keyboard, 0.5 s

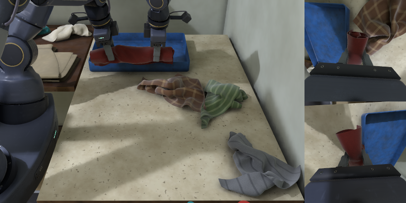R -140 499 971, 16 96 22, -2 -22 97, 38. L 14 500 967, -4 97 25, 1 25 -97, 39. Base. Camera 611, 0 59 81, 100 0 0

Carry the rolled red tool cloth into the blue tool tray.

R> d1 f2 w4 x5 L> d1 f2 w4 x5
